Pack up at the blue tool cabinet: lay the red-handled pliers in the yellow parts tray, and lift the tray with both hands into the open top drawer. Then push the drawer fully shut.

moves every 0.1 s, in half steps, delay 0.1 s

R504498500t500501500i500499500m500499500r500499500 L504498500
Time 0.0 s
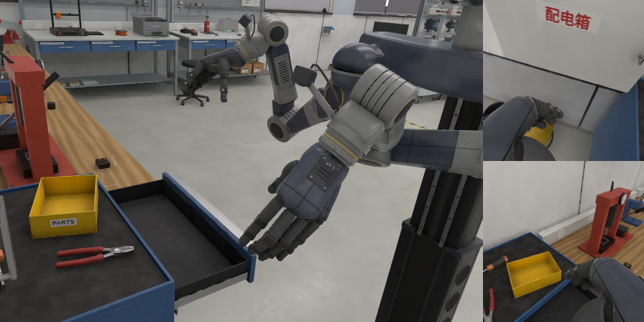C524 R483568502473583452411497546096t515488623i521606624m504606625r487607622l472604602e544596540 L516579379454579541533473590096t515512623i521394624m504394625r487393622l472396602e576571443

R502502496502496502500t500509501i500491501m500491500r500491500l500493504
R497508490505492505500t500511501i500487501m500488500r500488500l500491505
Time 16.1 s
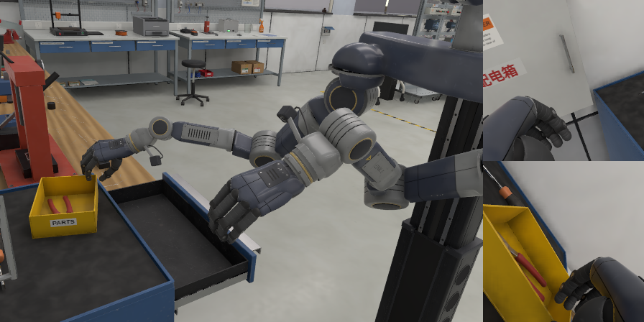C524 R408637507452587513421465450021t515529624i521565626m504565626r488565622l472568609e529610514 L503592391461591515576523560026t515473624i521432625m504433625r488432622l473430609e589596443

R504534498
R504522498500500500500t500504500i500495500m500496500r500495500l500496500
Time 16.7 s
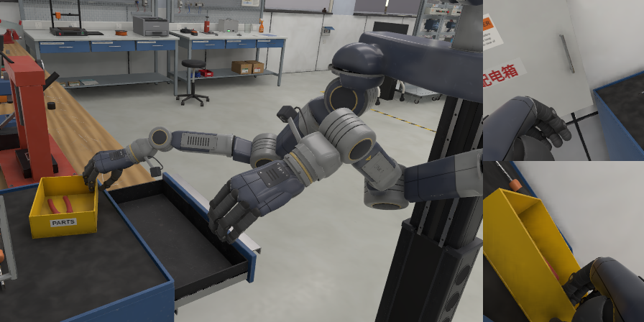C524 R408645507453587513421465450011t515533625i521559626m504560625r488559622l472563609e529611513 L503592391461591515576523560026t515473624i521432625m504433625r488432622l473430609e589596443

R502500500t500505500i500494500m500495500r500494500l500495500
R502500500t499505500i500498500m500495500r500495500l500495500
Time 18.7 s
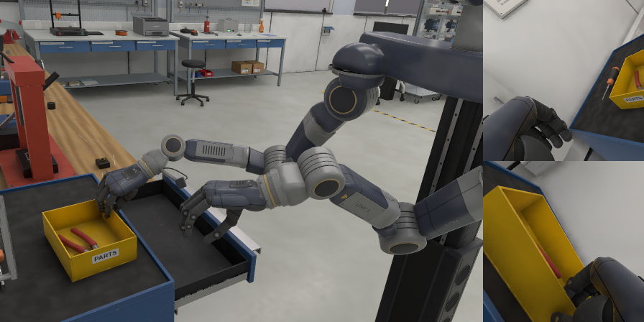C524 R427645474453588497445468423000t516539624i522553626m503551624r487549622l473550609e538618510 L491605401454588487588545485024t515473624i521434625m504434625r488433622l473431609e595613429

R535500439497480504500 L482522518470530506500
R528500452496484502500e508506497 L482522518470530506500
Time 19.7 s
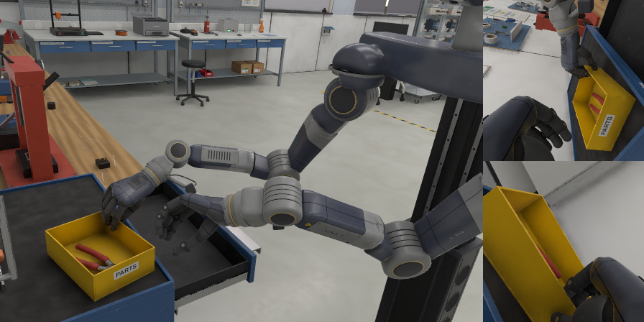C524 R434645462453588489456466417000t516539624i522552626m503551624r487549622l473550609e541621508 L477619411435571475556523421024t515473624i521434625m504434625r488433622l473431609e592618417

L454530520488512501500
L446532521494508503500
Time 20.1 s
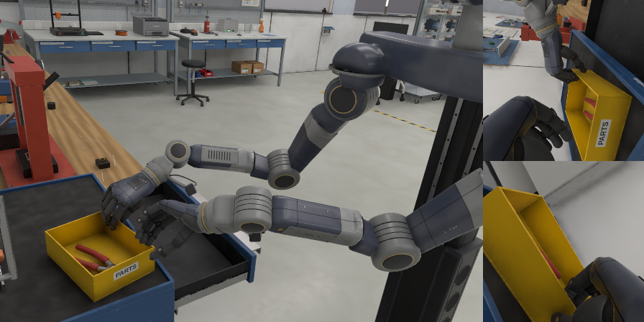C524 R434645462453588489456466417000t515539624i520552625m504552624r488550622l472550609e541620508 L465626416432569475549517415024t515473624i521434625m504434625r488433622l473431609e586613415

L438532522500500500500
L452524518
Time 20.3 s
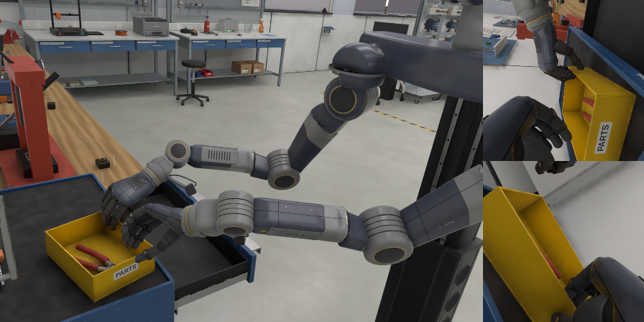C524 R434645462453588489456466417000t515539624i520552625m504552624r488550622l472550609e541620508 L457630419432568474549517414024t515473624i521434625m504434625r488433622l473431609e581609415

L469514510
L488506503
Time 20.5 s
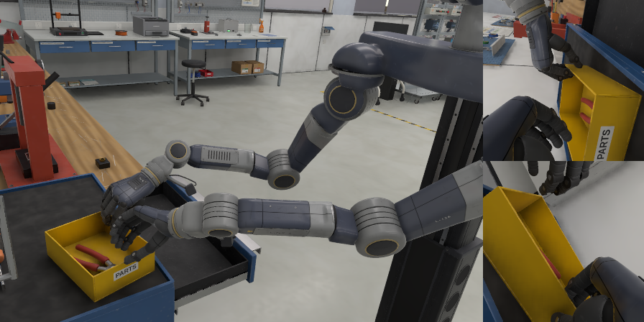C524 R434645462453588489456466417000t515539624i520552625m504552624r488550622l472550609e541620508 L452633420432569474549516414024t515473624i521434625m504434625r488433622l473431609e576604413

hold
Ri499481491r502491495l502498499
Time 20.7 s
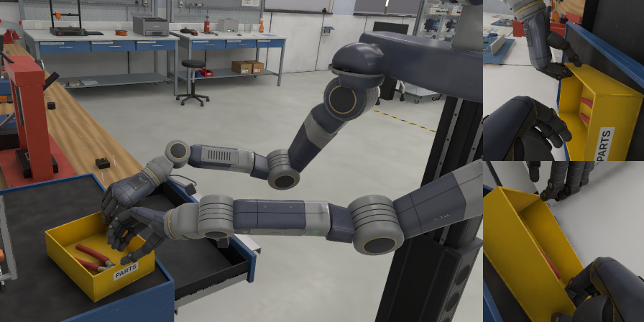C524 R434645462453588489456466417000t515539624i520552625m504552624r488550622l472550609e541621508 L451634420432569474549517414024t515473624i521434625m504434625r488433622l473431609e574602413

hold
Li500499500r500501500l500501500
L504500500502502502500t500495499i500502500m500501500
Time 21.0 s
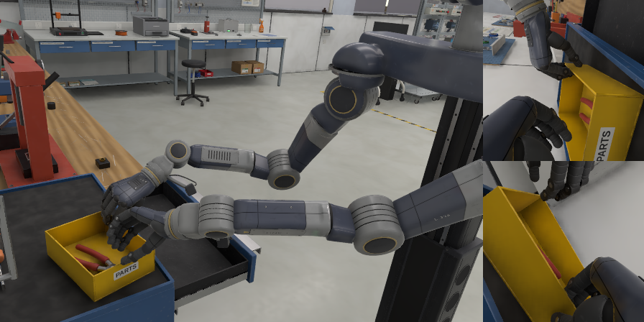C524 R434645462453587489456466417000t515539624i521552625m504552624r488550622l472549609e541621508 L451633421432568475549517414024t515473624i521434625m504434625r488433622l473431609e574602413

L506506501505506505500t500499500i500501500
L508516503509510509500t500496500
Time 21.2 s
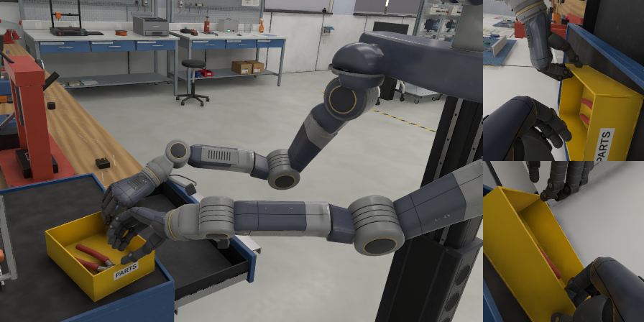C524 R434645462453588489456466417000t515539624i521552625m504552624r488550622l472549609e541620508 L451634421431568476547518414022t515471624i521434625m504434625r488434622l473432609e574602412

L510524501511512511500t500502500
L508530499t500501500
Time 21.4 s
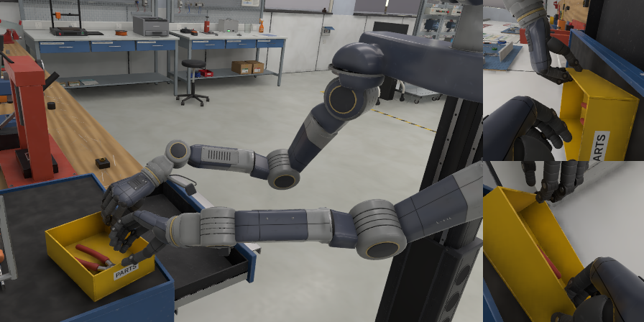C524 R434645462453588489456466417000t515539624i521552625m504551624r488550622l472549609e541620508 L452636421427566482543523413020t515470624i521435625m504434625r488434622l473432609e575604411

L506532499502502504500
L504524502
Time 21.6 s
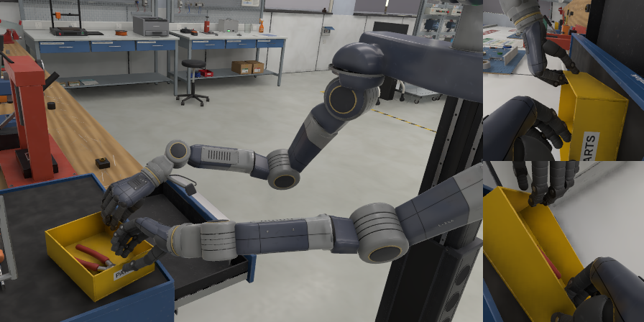C524 R434645462453588489456466417000t515539624i521552625m504551624r488550622l472549609e541620508 L452640421426565484541526412022t515471624i521434625m504434625r488434622l473432609e576605410

L504516502t500497500i500503500m500504500r500504500l500504500
L504506500t500496500i500504500m500505500r500505500l500505500
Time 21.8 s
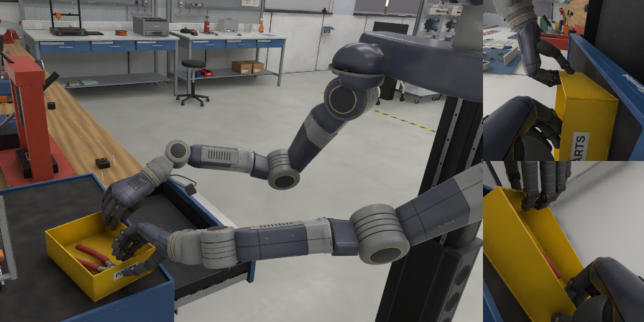C524 R434645462453588489456466417000t515539624i521552625m504551624r488550622l472549609e541620508 L452642422425565485541526412022t515471624i521434625m504434625r488434622l473432609e576605410

L504502500i500504500m500505500r500505500l500505500
L504502500t500496500i500504500m500505500r500505500l500505500
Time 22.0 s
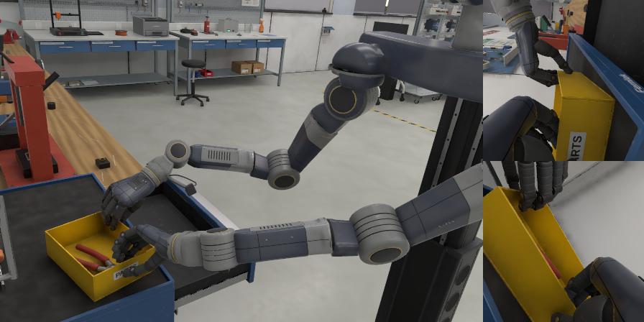C524 R434645462453588489456466417000t515539624i521552625m504551624r488550622l472549609e541620508 L452643422425565485541526413016t515469624i521437625m504438625r488438622l472436609e576605410

Lt500497500i500504500m500505500r500505500l500505500
L502500500t500497500i500504500m500505500r500505500l500505500
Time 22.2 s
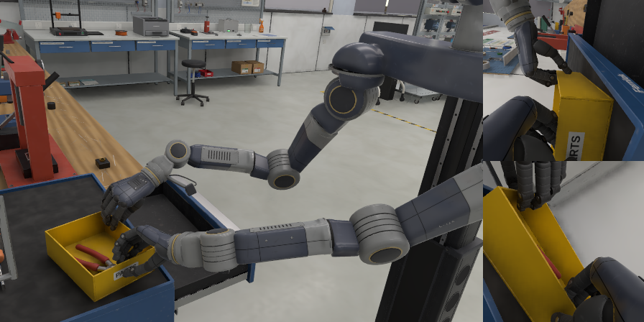C524 R434645462453588489456466417000t515539624i521552625m504551624r488550622l472549609e541620508 L452644422425565485541526412011t515467624i521439625m504441625r488440622l472438609e576605409

L502502500t500496500i500505500m500505500r500505500l500505500
Lt500496500i500505500m500505500r500505500l500505500
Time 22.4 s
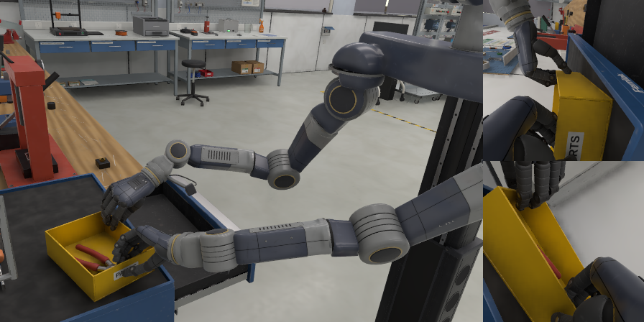C524 R434645462453588489456466417000t515539624i521552625m504551624r488550622l472549609e541620508 L452644422425565485541526412007t515465624i521442625m504444625r488443622l472442609e575605409

Lt500496500i500505500m500505500r500505500l500505500
Lt501494498i500503499m500501499r500504500l500504500
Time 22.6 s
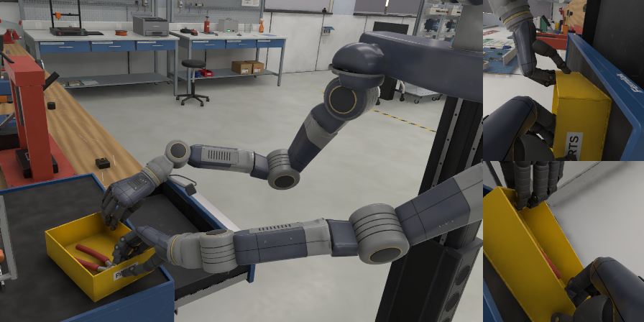C524 R434645462453588489456466417000t515539624i521552625m504552624r488550622l472549609e541620508 L452644422425565485541526413003t515464625i521444626m504447626r488446622l472445609e575605409

Lt502481492i499510495m500504497
R504498500 L506496499t504468484i499517492m500506495
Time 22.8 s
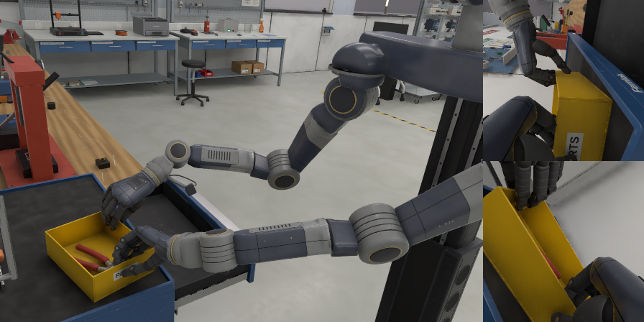C524 R434645462453588489456466417000t515539624i521552625m504551624r488550622l472549609e541620508 L452644422425565484541526413002t515463624i521445626m504448625r487448622l472447609e575604409

R504490498 L506490499t504467482i499516492m501508495r501506497
R504480498 L504480502t504468484i499516493m501509496r501507496l500501500
